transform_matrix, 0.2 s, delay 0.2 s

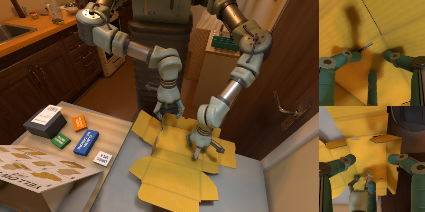R 466 93 152, 7 7 -100, -70 72 0, 67, tips 0 -42 147, 36 21 147, -36 21 147. L 546 240 15, 1 -1 -100, 98 -19 1, 46, tips 0 33 144, 26 -15 144, -26 -14 144. Base. Camera 907 101 649, -69 -8 -72, -14 99 3
right matrix: -0.713 -0.697 0.069 0.466 -0.694 0.717 0.069 0.093 -0.098 0.002 -0.995 0.152; gripper: 0.067; thumb: 0.000 -0.042 0.147; index: 0.036 0.021 0.147; middle: -0.036 0.021 0.147
left matrix: 0.191 0.982 0.011 0.546 0.982 -0.191 -0.005 0.240 -0.003 0.012 -1.000 0.015; gripper: 0.046; thumb: 0.000 0.033 0.144; index: 0.026 -0.015 0.144; middle: -0.026 -0.014 0.144
base: 0.000 0.000 0.000

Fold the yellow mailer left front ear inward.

right matrix: -0.923 -0.381 0.047 0.477 -0.380 0.925 0.033 0.100 -0.056 0.012 -0.998 0.141; gripper: 0.065; thumb: 0.000 -0.041 0.146; index: 0.035 0.020 0.146; middle: -0.035 0.020 0.147
left matrix: 0.194 0.981 -0.004 0.541 0.981 -0.194 -0.002 0.241 -0.003 -0.004 -1.000 0.004; gripper: 0.059; thumb: 0.000 0.038 0.146; index: 0.032 -0.019 0.146; middle: -0.032 -0.018 0.146
